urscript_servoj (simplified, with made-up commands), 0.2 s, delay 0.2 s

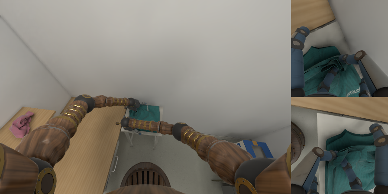R joints 3 34 -89 69 15 -71 127, 563 143 843, 34 -4 -94, 65 -71 26, 1, tips 0 -14 175, 115 0 177, 1 7 173, -127 0 172. L joints 21 60 -124 59 41 -34 -87, 787 120 848, 44 -4 -90, 88 23 42, 0, tips 0 11 173, 115 0 177, -5 -9 171, -123 0 175. Torso joints 653. Base. Head 0 52. Camera 114 2 1890, 61 0 -79, 0 -100 0
right: servoj([0.0520, 0.6007, -1.5608, 1.2072, 0.2614, -1.2403, 2.2114])
right: rq_move(253)
right: set_thumb([0.000, -0.014, 0.175])
right: set_index([0.115, 0.000, 0.177])
right: set_middle([0.001, 0.007, 0.173])
right: set_ring([-0.127, 0.000, 0.172])
left: servoj([0.3666, 1.0547, -2.1678, 1.0322, 0.7150, -0.5974, -1.5259])
left: rq_move(254)
left: set_thumb([0.000, 0.011, 0.173])
left: set_index([0.115, 0.000, 0.177])
left: set_middle([-0.005, -0.009, 0.171])
left: set_ring([-0.123, 0.000, 0.175])
set_torso([0.653])
set_base([0.000, 0.000, 0.0000])
set_head([-0.0008, 0.9091])

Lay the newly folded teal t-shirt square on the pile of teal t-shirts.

right: servoj([0.0238, 0.6019, -1.5494, 1.1741, 0.2660, -1.2198, 2.2165])
right: rq_move(255)
right: set_thumb([0.000, 0.004, 0.162])
right: set_index([0.116, 0.000, 0.177])
right: set_middle([0.000, -0.018, 0.153])
left: servoj([0.3630, 1.0528, -2.1718, 1.0091, 0.7488, -0.5764, -1.5647])
left: rq_move(255)
left: set_thumb([0.000, -0.005, 0.162])
left: set_index([0.116, 0.000, 0.176])
left: set_middle([0.000, 0.013, 0.154])
left: set_ring([-0.129, 0.000, 0.171])
set_base([0.000, 0.000, -0.0001])
set_head([0.0003, 0.9090])
